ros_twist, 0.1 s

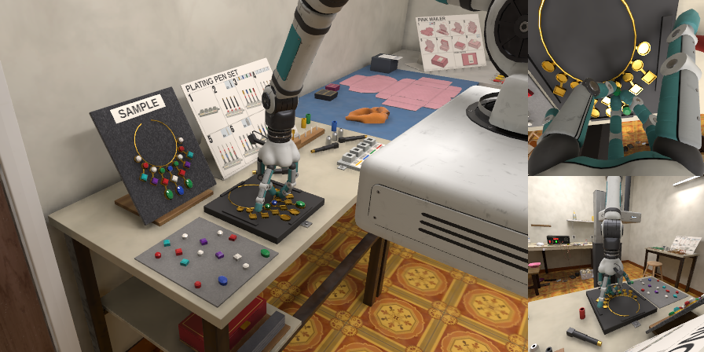R 611 -240 792, 0 0 -100, -87 -50 0, 11, tips 0 -12 147, 103 -34 138, 8 11 147, -8 11 147, -104 -34 136. Base. Camera -3 551 1371, 57 -68 -47, -77 -64 0

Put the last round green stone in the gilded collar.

twist: {linear: {x: 0.001, y: 0.003, z: -0.044}, angular: {x: 0.00, y: 0.00, z: 0.00}}
gripper: {position: 0.000}
thumb: {thumb_x: 0.000, thumb_y: 0.000, thumb_z: 0.000}
index: {index_x: 0.000, index_y: 0.000, index_z: 0.000}
middle: {middle_x: 0.000, middle_y: 0.000, middle_z: 0.000}
ring: {ring_x: 0.000, ring_y: 0.000, ring_z: 0.000}
little: {little_x: 0.000, little_y: 0.000, little_z: 0.000}
cmd_vel: {linear: {x: 0.000, y: 0.000}, angular: {z: 0.00}}
